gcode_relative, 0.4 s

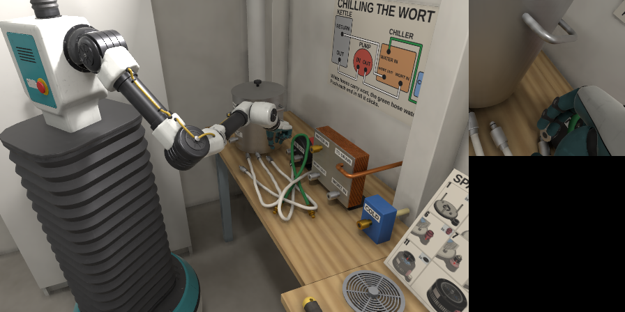R 470 -451 112, 14 9 -99, 99 -6 13, 28, tips 15 25 124, 24 68 126, 7 68 125, -10 40 66, -22 39 60. Base. Camera -525 -976 726, 70 51 -51, 56 -83 -5

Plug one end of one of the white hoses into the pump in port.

G91 G1 X-1.5 Y26.5 Z-23.7 A4.2 B1.7 C-14.7 S28.2
